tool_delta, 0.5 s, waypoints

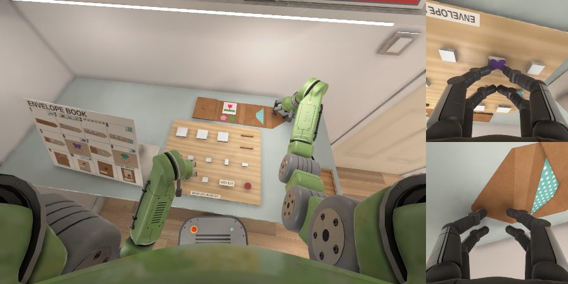R 350 665 558, -6 92 38, -94 -18 28, 32, tips 19 -24 146, 18 24 147, -18 24 147, -18 -24 146. L -117 651 240, 0 95 32, -100 0 -2, 19, tips 18 17 147, 18 -18 147, -18 -8 143, -18 8 143. Base. Head 0 60. Camera 692, 0 87 50, 100 0 0

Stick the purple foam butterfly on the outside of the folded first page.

R500500500500500500501t500499500i500500499m500500499r500500500 L498499495500500500485t500497499i500506498m500495502r500505502 B500500500 E500500
